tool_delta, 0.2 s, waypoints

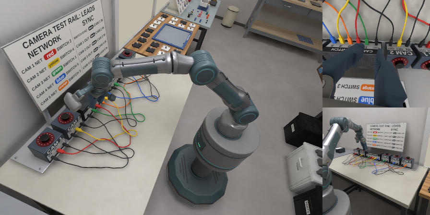R -206 689 576, -27 95 13, -56 -4 -83, 30. Base. Camera 842, 13 74 66, 99 -17 0

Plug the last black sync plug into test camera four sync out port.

R500499499 B502502500
